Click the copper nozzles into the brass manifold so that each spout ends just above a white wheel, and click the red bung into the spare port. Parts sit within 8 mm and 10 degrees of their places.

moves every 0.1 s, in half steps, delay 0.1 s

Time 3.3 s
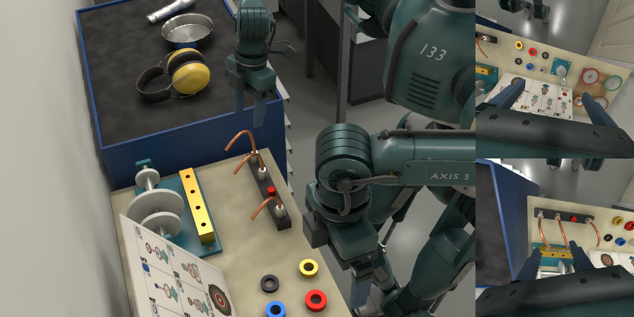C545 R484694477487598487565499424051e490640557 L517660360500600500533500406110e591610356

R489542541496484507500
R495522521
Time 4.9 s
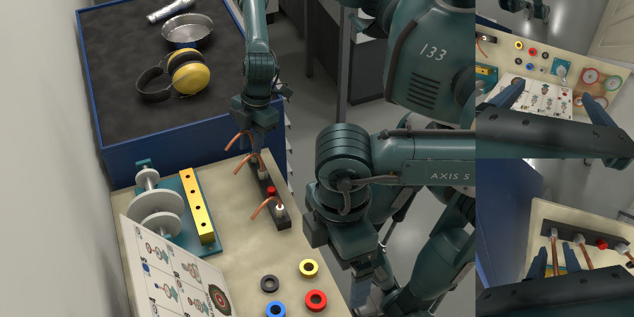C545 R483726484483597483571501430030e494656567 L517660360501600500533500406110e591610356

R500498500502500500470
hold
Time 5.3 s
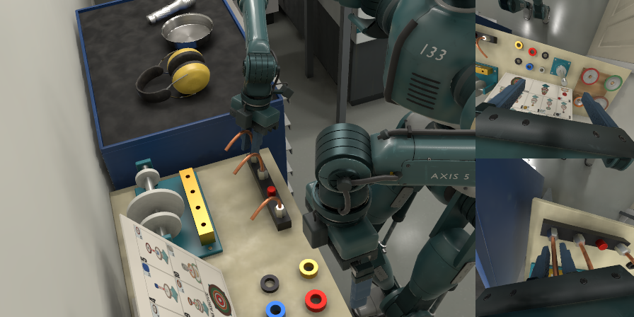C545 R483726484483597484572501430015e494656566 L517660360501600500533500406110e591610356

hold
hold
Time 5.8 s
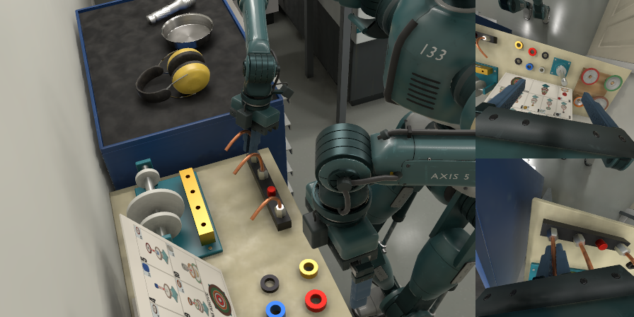C545 R483725484483597484571501430007e494655566 L517660360501600500533500406110e591610356

R498442498
R494434490500502500500
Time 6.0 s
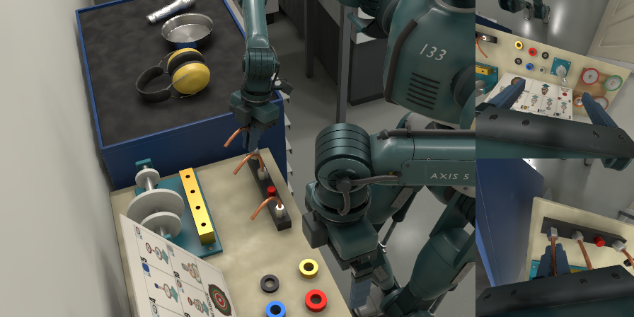C545 R482720484483597484572501430007e494652567 L517660360501600500533500406110e591610356

R473446467498512500500
R452466442498522502500
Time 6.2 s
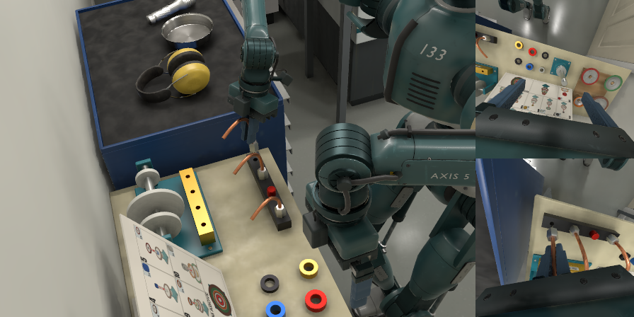C545 R481713482482597484570501429007e493649564 L517660360500600500533500406110e591610356

R439484427500526502500
R434494421500528502500e468494415
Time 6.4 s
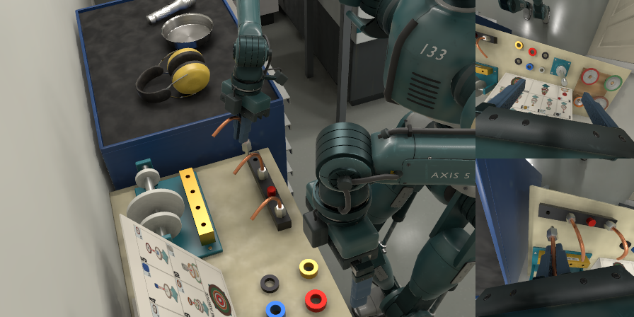C545 R477710477481597485565501424007e491649560 L517660360500600500533500406110e591610356

R433500423498528502500e475494412
R433502423498528502500
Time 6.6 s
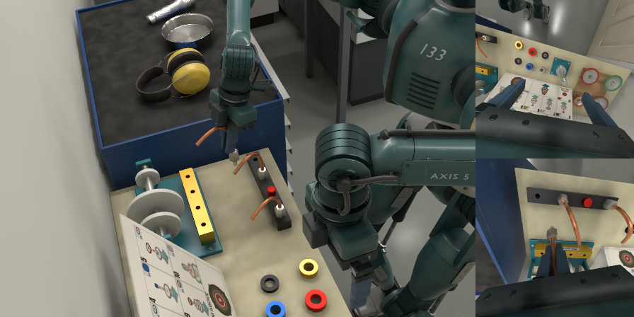C545 R469710469479597487557501418007e487648550 L517660360501600500533500406110e591609356

R433500423498528502500
R437500426498528502500
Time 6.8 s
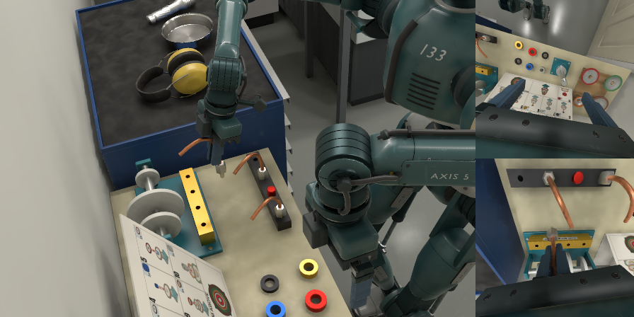C545 R460710458478597489545500411007e484648535 L517660360500600500533500406110e591610356

R448500441498524502500
R461500456500516502500
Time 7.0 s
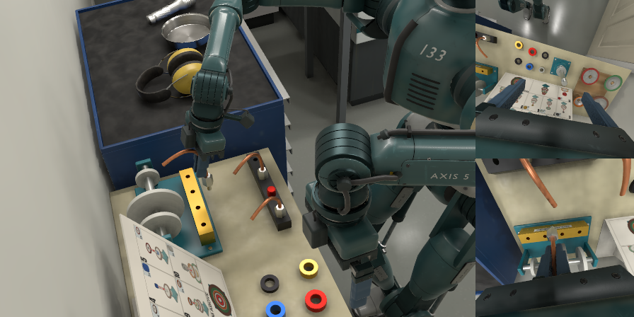C545 R455710452477597491538500407007e483649530 L517660360500600500533500406110e591610356

R479500477500508502500
hold
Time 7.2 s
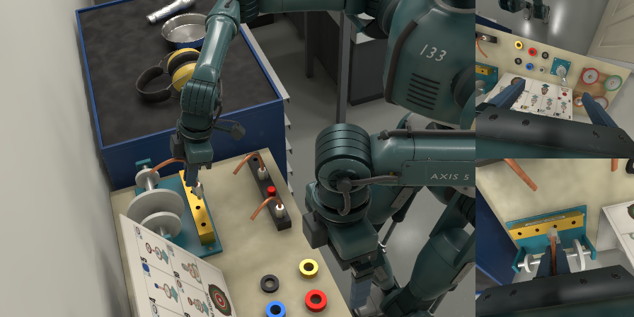C545 R450710446476597492531500405007e483649522 L517660360500600500533500406110e591610356

hold
hold
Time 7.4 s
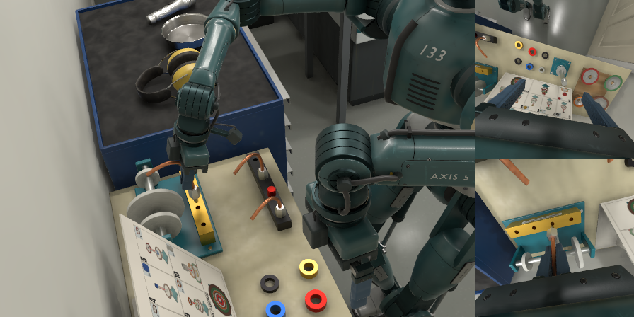C545 R450710446476597492530500405007e483649522 L517660360501600500533500406110e591610356

hold
hold
R500514498
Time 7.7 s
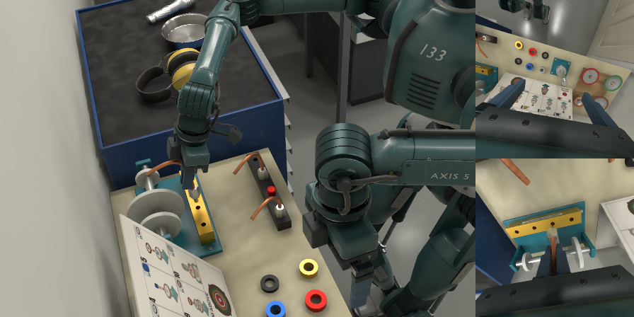C545 R450710446476597492530500405007e483649523 L517660360501600500533500406110e591610356

R501528496500500502500
R501526496
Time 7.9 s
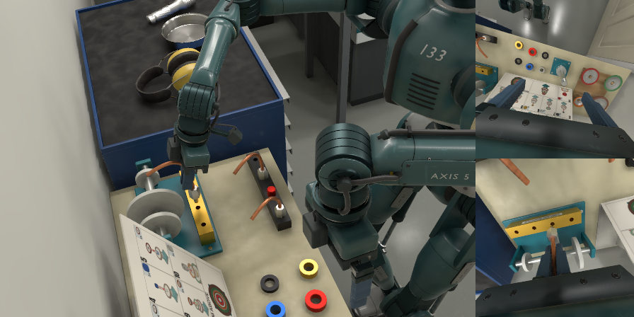C545 R450711446476597492530500405007e483650522 L517660360500600500533500406110e591610356

R500516500
R500516502
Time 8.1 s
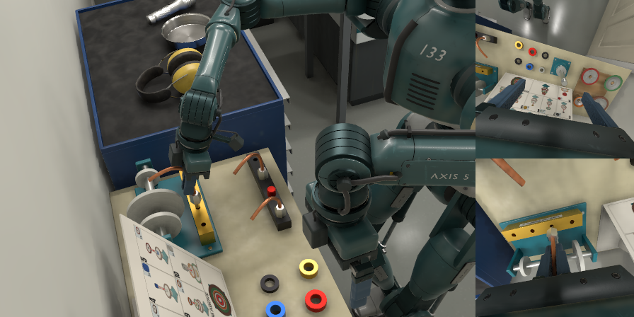C545 R450714445475596492530500405007e483652522 L517660360501600500533500406110e591610356

R500518500
R498522500
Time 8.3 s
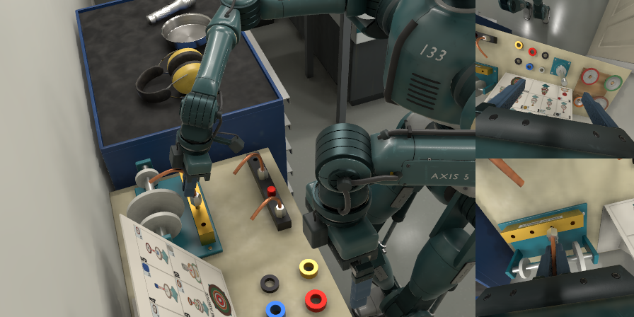C545 R450716445475596492530500405007e483652522 L517660360500600500533500406110e591610356

R498526500
R498528500
